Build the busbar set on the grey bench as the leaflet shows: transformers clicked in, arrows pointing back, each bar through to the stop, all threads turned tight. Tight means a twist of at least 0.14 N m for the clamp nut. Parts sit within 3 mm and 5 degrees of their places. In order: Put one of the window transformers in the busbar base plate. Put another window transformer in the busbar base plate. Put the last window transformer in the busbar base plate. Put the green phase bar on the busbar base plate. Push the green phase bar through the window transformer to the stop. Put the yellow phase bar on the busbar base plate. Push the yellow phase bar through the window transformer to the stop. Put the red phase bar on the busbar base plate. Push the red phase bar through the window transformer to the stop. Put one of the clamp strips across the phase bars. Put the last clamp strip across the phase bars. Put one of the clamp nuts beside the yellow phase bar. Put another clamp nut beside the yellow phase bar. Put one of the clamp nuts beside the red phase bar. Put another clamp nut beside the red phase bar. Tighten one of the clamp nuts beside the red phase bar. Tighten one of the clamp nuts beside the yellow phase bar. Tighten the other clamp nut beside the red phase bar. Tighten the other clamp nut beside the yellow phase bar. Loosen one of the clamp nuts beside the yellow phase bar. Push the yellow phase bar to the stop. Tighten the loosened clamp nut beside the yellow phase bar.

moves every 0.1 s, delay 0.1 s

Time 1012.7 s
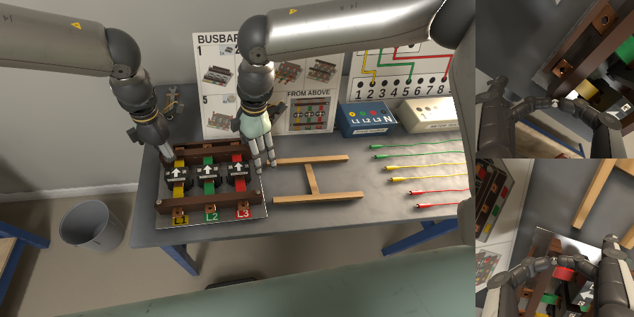C556 R506633353500600500552500414007t500486628i523583644m500511631r477579644e572534332 L446634348500600500568500426008t500514628i523422645m500488630r477418643e401520304 E491556

R500500499500470500500t500499500 L499500499500470500500t500501500r500498499
R500500500500457500500t500499500m500501500r500501500 L499500499500457500500t500501500m500499499
R500500500500447500500t500498500m500501500r500502499 L500499499500447500500t500501500
R501499500501443500500t500496500i500503498m500504499r500504498e493487498 L500499499500443501500t500502500m500498500
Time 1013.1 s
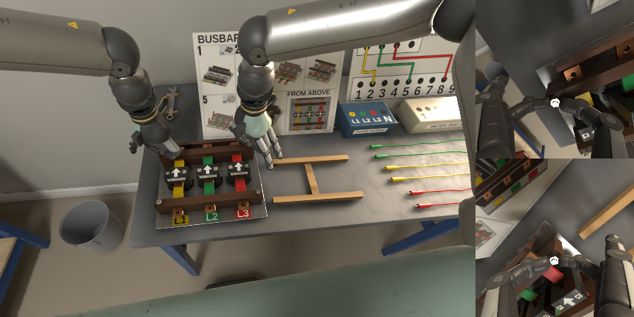C556 R506633353500600500587500450011t500484628i523584643m500513631r477582643e571532332 L446634348500600500595500468011t500516628i523422645m500487630r477415642e398523304 E491556

R500499500501441500500 L500500499500442501500
R500499499500440500500t500498500i500503498r500503498 L500499499500441501500t500502500m500499500e495512501
R500499499500441500500t500501500i500509494m500501500r500509494 L500499498500441500500t500501500i500497499r500498499
R500499499501441501500t500501501i500511492r500512492 L501499498500441500500i500488494r500491494
